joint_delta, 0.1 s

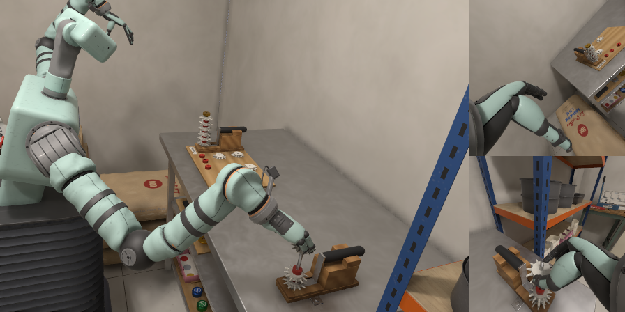R joints 47 49 37 90 51 -109 96, 595 -606 141, 62 16 -77, 24 -97 0, 17, tips 13 19 104, 12 59 105, 6 37 56. L joints -61 95 133 100 158 -133 67, 330 453 374, 0 0 -100, -100 0 0, 81, tips 13 10 103, 18 -89 104, 3 -89 105. Torso joints 117. Base. Camera 175 -1086 619, 39 82 -43, 92 -38 11

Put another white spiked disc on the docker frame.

R460476500506474556483485t500505499i501495499m500500500 B500500500
